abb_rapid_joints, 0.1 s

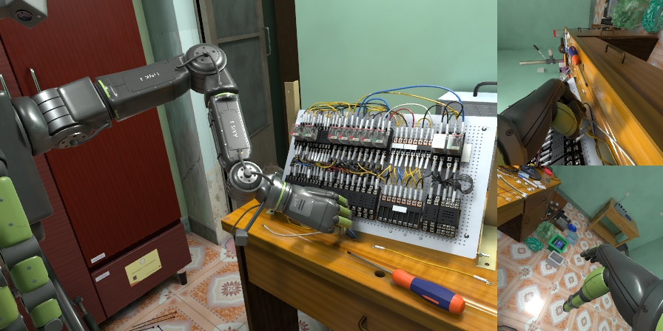R joints 116 11 -90 84 -100 87 -106, 522 32 295, 0 0 -100, 100 0 0, 96, tips 15 -12 123, 21 106 124, 4 106 125, -13 107 122, -28 104 102. L joints -55 109 15 110 3 -57 66, 466 541 27, 17 76 -63, -98 15 -10, 0, tips 21 -44 80, 17 -47 124, 6 -43 75, -10 -40 66, -22 -39 59. Torso joints 298. Camera 767 28 425, -68 63 -38, 71 69 -12
T_ROB_R: MoveAbsJ [116.1,10.9,-89.8,84.2,-100.4,87.1,-106.4], vmax, fine, tool0;
T_ROB_R: g_MoveTo 96.0;
T_ROB_R: Set_thumb [14.9,-12.0,123.1];
T_ROB_R: Set_index [21.1,105.6,124.2];
T_ROB_R: Set_middle [3.9,106.3,125.3];
T_ROB_R: Set_ring [-12.6,106.7,121.6];
T_ROB_R: Set_little [-28.2,104.3,102.2];
T_ROB_L: MoveAbsJ [-54.7,108.5,14.7,110.3,3.1,-57.2,65.7], vmax, fine, tool0;
T_ROB_L: g_MoveTo 0.0;
T_ROB_L: Set_thumb [21.3,-44.4,80.1];
T_ROB_L: Set_index [17.3,-47.0,124.3];
T_ROB_L: Set_middle [6.3,-43.1,74.9];
T_ROB_L: Set_ring [-10.2,-40.1,66.0];
T_ROB_L: Set_little [-22.1,-39.1,59.4];
Set_torso [298.4];

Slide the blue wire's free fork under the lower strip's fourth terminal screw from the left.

T_ROB_L: MoveAbsJ [-54.9,108.1,14.6,109.8,2.4,-56.6,65.9], vmax, fine, tool0;
T_ROB_L: Set_thumb [21.6,-44.6,80.5];
T_ROB_L: Set_index [16.9,-47.7,123.9];
T_ROB_L: Set_middle [6.3,-43.2,75.2];
T_ROB_L: Set_ring [-10.1,-39.7,66.4];
T_ROB_L: Set_little [-22.2,-38.6,59.4];
